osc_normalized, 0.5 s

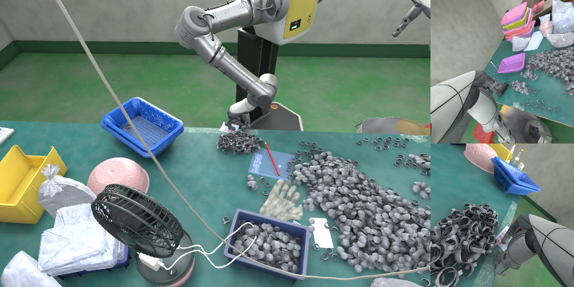R 274 -533 755, 4 3 -100, -71 -70 -5, 11, tips 17 32 122, 18 70 124, 7 47 80, -10 44 71. L 621 -90 1122, 0 0 -100, -100 0 0, 104, tips 9 10 133, 25 -112 135, 6 -113 135, -11 -113 131. Camera 857 -1126 1559, -53 42 -73, 65 76 -3

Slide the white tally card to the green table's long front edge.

[0.349, 0.254, -0.005, 0.000, 0.000, 0.000, 0.79, 0.000, 0.000, 0.000, 0.000, 0.000, 0.000, 0.000, 0.000, 0.000, 0.000, 0.000, 0.000, 0.000, 0.000, 0.000, 0.000, 0.000, 0.000, -1.00, 0.000, 0.000, 0.000, 0.000, 0.000, 0.000, 0.000, 0.000, 0.000, 0.000, 0.000, 0.000]
